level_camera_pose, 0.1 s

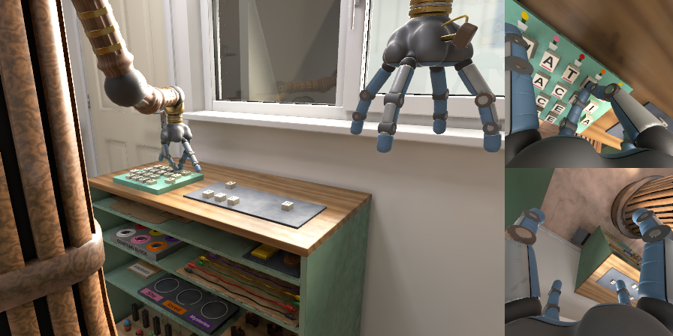R 274 100 577, 0 100 0, -69 0 73, 195, tips 0 -110 179, 109 0 179, 0 109 179, -109 0 179. L -310 364 1373, 0 100 0, 71 0 70, 0, tips 0 7 179, 138 0 165, 0 -9 180, -139 0 163. Base. Camera 419, 0 26 96, 100 1 0
R568525394500600500431500573195t500500500i500500500m500500500r500500500 L423591593500600500571500570000t500500500i500500500m500500500r500500500 B500500500

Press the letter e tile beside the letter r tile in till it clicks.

R568525395 L426589591500600500571500570000t500498498i504500496m500504498r501500500
